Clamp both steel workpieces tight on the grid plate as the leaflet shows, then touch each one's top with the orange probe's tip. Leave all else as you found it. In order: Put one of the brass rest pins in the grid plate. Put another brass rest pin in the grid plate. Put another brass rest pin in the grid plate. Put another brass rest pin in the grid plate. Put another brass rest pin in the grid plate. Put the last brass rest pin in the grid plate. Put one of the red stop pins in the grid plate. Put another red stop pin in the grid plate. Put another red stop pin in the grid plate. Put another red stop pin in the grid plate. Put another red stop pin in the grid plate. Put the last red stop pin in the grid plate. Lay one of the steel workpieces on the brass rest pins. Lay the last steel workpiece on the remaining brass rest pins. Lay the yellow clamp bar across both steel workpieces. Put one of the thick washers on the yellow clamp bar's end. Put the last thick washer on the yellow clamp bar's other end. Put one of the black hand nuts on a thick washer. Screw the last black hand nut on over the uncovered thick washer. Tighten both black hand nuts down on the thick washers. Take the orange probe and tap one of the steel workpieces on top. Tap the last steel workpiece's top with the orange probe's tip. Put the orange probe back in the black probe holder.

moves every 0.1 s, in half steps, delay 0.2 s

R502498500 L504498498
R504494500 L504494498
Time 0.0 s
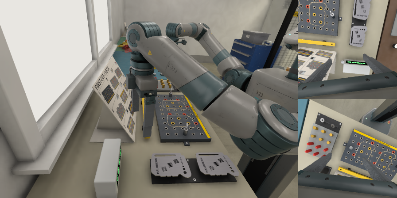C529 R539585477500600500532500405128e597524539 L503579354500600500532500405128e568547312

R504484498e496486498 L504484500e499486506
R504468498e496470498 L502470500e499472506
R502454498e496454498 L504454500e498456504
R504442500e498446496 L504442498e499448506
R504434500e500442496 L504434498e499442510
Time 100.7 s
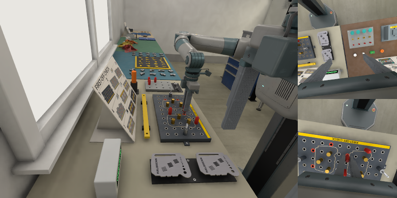C529 R561611426500600500508500400017e562535511 L547543289500600500507500400128e620503256

R502516502
R502518504
R500518504
hold
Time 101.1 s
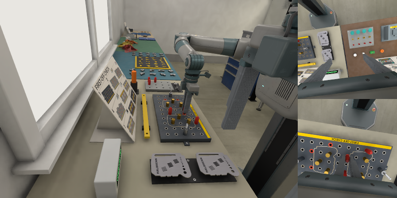C529 R561614426500600500508500400017e562537511 L547543289500600500507500400128e620503256

R502506504
hold
hold
R502504504500500500517
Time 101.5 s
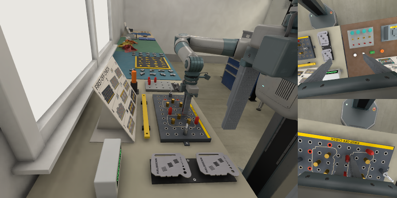C529 R561616426500600500508500400017e562538511 L547543289500600500507500400128e620503256

hold
hold
hold
R502488500
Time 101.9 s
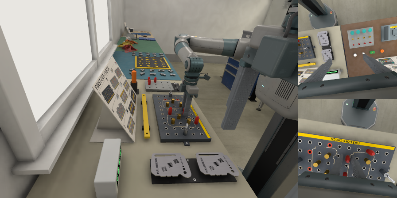C529 R561616427500600500508500400034e562538511 L546543289500600500507500400128e620503256

R502470500
R499444506
R494420517
R480414542e522444540
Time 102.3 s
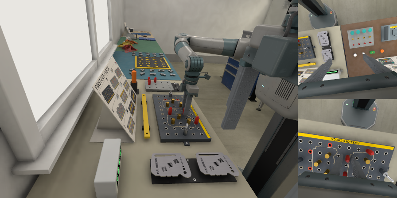C529 R561613426500600500508500400034e562536511 L547543289500600500507500400128e620503256

R467430572
R454456597
R447480612
R444494617
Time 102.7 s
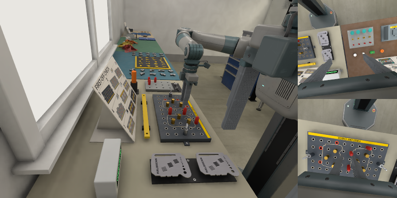C529 R556600434500600500508500400034e568528521 L547543289500600500507500400128e620502256

R444498617e556502573
R444500617
R444498617
R444498617
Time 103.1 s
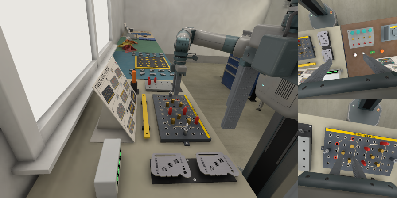C529 R546599455501600499508499400034e578528536 L547543290500600500507500400128e620502256

R444498615
R444500615
R444500615e533504531
R444498615e527502523
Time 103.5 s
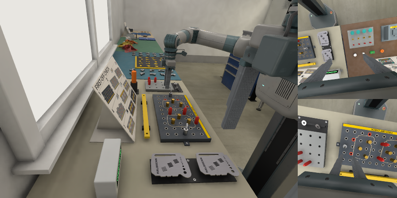C529 R535599475501600499508499400034e587530545 L547543290500600500507500400128e620502256

R444498615e522496518
R446500614e515502512
R444498615
R445508612
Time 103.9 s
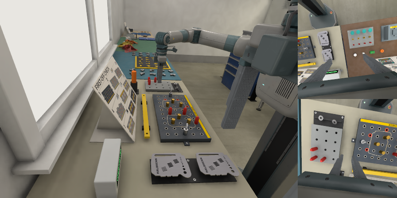C529 R525599496501600499508499400034e592530549 L547543290500600500507500400128e620502256

R449528608
R459552587
R474572555
R487576526
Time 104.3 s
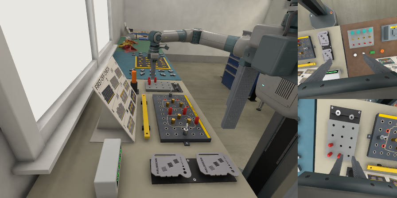C529 R515602515501600499508499400034e593533550 L547543290500600500507500400128e620502256

R497564506
R500542500
hold
hold
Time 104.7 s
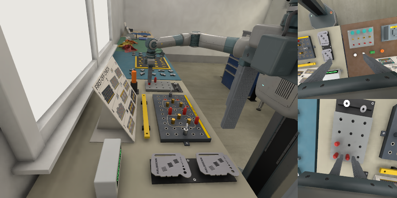C529 R512614520501600499508499400034e592538549 L546543290500600500507500400128e620502256

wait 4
R502498498
hold
hold
R502498498500500500466
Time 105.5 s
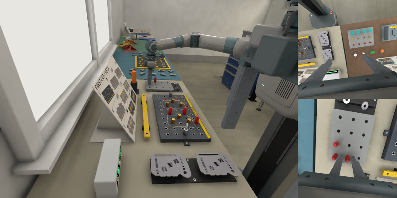C529 R512616520500600500508500400034e592538549 L547543290500600500507500400128e620502256

hold
hold
hold
R504488500
R504470500
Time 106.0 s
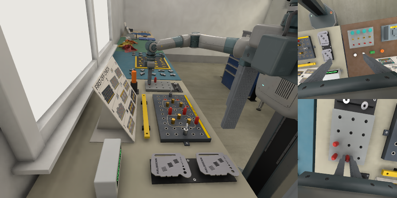C529 R512616520500600500508500400017e592538549 L547543290500600500507500400128e620502256

R504442498e496474498 Le494500503
R504418496
R514404482
R530402463
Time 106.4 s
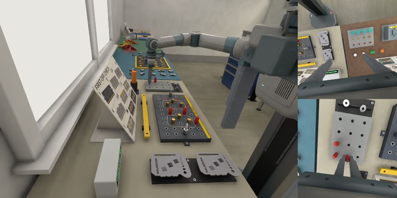C529 R512608520500600500508500400017e593534550 L547543290500600500507500400128e620502256

R550418436
R567446414
R578474401
R583490395e500492500
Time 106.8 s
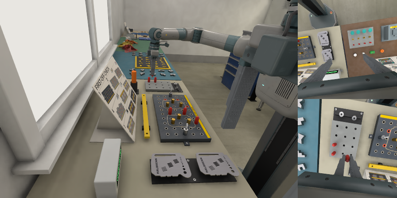C529 R520594510499600500508500400017e595529551 L547543290500600500507500400128e620502256

R583496393e493494495
R583498393e487492489
R585500392e478496482
R585500392e471494477
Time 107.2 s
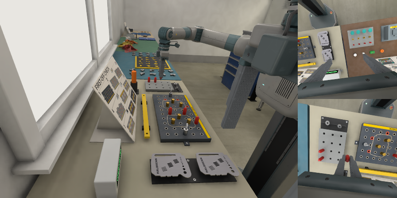C529 R534592492499600500508500400017e595528551 L547543290500600500507500400128e620502256

R583500391e463496470
R583500393e456492460
R583500391e449490453
R585500392
